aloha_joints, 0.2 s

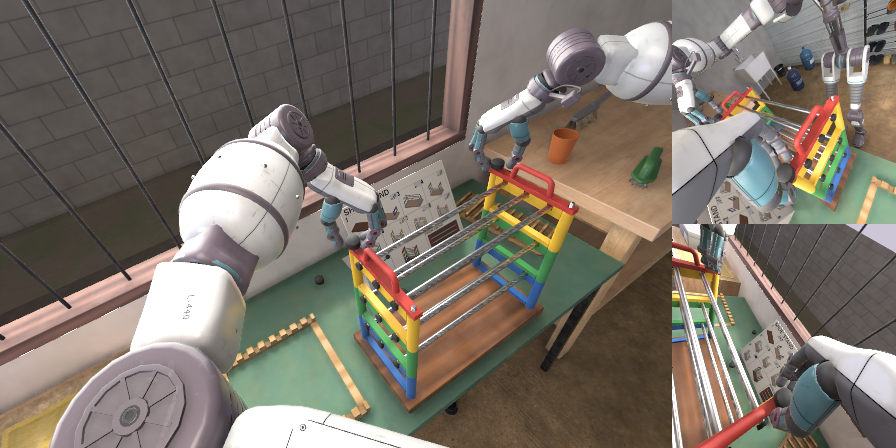R joints 93 59 -74 112 79 -68 18, 664 -208 412, -7 -5 -100, 81 58 -9, 34, tips 22 28 153, 34 82 154, 8 82 155. L joints 106 48 -91 89 124 -86 -80, 660 212 415, 4 8 -100, 51 86 9, 34, tips 21 -29 153, 34 -84 155, 9 -84 154. Torso joints 542. Base. Camera 211 444 918, 68 -30 -67, -51 -85 -13
[1.852, 0.844, -1.584, 1.557, 2.158, -1.504, -1.404, 0.29, 0.021, -0.029, 0.153, 0.034, -0.084, 0.155, 0.009, -0.084, 0.154, 1.622, 1.027, -1.287, 1.952, 1.372, -1.194, 0.307, 0.28, 0.022, 0.028, 0.153, 0.034, 0.082, 0.154, 0.008, 0.082, 0.155, 0.542, 0.000, 0.000, 0.000]

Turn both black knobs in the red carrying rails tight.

[1.864, 0.921, -1.594, 1.651, 2.093, -1.311, -1.079, 0.29, 0.021, -0.030, 0.152, 0.033, -0.086, 0.154, 0.009, -0.084, 0.154, 1.603, 1.006, -1.253, 1.861, 1.595, -1.193, -0.152, 0.29, 0.022, 0.030, 0.153, 0.034, 0.085, 0.154, 0.008, 0.086, 0.155, 0.541, 0.000, 0.000, 0.000]
